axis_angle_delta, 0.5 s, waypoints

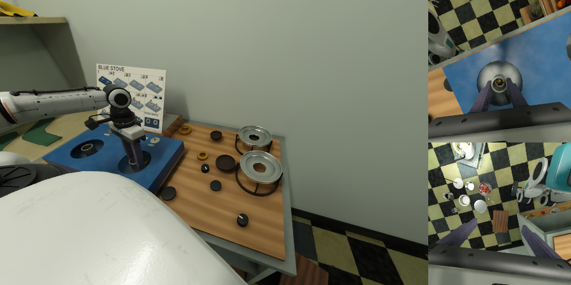R 220 -381 211, 0 0 -100, 0 100 0, 128. L 223 535 85, -15 -2 -99, -14 99 0, 42. Base. Head 40 41. Camera 134 54 517, 57 48 -66, 64 -76 0

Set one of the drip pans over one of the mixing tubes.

left position: 0.0 0.0 0.6; gripper: 5.7
base: 0.0 0.0 0.0
